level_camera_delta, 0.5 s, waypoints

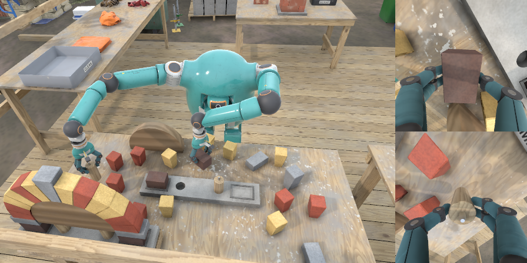R -526 904 760, 0 100 -1, -80 0 -60, 35, tips 0 -26 144, 12 26 146, -12 26 146. L -19 946 841, 1 100 -1, -74 0 -68, 51, tips 0 34 145, 12 -34 146, -12 -34 146. Base. Camera 1795, -3 68 74, 100 4 0

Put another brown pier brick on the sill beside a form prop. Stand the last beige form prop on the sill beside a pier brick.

R563437492501510505485t500529487i500477492m500477492 L530467484502487500485t500469489i500525494m500525494 B500500500
